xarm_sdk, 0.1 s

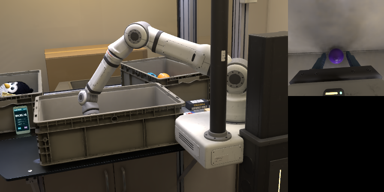R 293 493 37, -64 -3 -77, 6 -100 -1, 66. Base. Camera -1005 674 626, 92 -27 -28, -30 -95 -5
arm.set_servo_cartesian([293.1, 493.3, 36.6, -179.5, 40.1, 3.5])
arm.set_gripper_position(512)
base.move(0.0, 0.0, 0.0)

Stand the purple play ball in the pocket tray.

arm.set_servo_cartesian([293.2, 493.4, 37.3, -179.5, 40.1, 3.5])
arm.set_gripper_position(203)
base.move(-0.1, 0.0, 0.0)
